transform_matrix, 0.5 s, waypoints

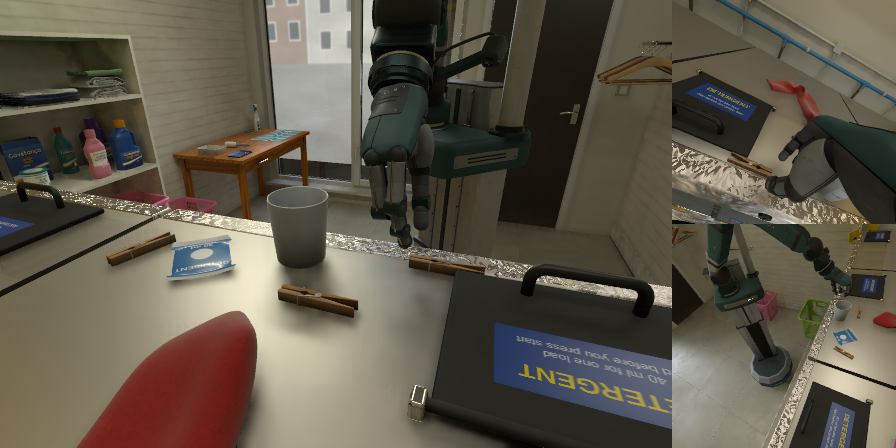R 439 526 1331, -13 20 -97, 83 56 0, 16, tips 15 25 124, 15 68 125, 6 44 74. Camera 637 801 1489, -35 -84 -42, -92 40 -2
matrix: -0.546 0.827 -0.134 0.439 0.803 0.562 0.200 0.526 0.240 0.002 -0.971 1.331; gripper: 0.016; thumb: 0.015 0.025 0.124; index: 0.015 0.068 0.125; middle: 0.006 0.044 0.074

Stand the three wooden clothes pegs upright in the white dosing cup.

matrix: -0.551 0.823 -0.137 0.435 0.799 0.567 0.200 0.532 0.243 0.000 -0.970 1.303
